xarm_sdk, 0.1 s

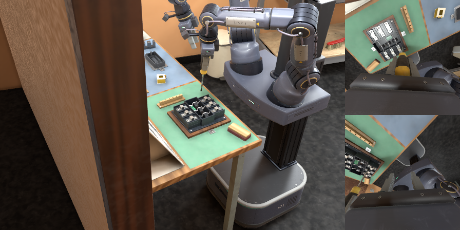R 345 -178 1073, -27 24 -93, -67 -74 0, 45. L 417 16 1092, -3 -13 -99, -49 -86 13, 29. Base. Camera 1146 1091 1915, -36 -67 -64, -88 48 0
right.set_servo_cartesian([344.8, -178.1, 1073.1, 180.0, 21.1, -42.3])
right.set_gripper_position(351)
left.set_servo_cartesian([416.6, 15.9, 1092.1, 172.6, -2.0, -29.4])
left.set_gripper_position(223)
base.move(0.0, 0.0, 0.0)

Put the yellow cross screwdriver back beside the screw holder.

right.set_servo_cartesian([346.1, -160.8, 1079.1, 180.3, 24.9, -49.6])
left.set_servo_cartesian([412.4, 14.4, 1103.4, 165.5, -2.9, -23.9])
left.set_gripper_position(2)
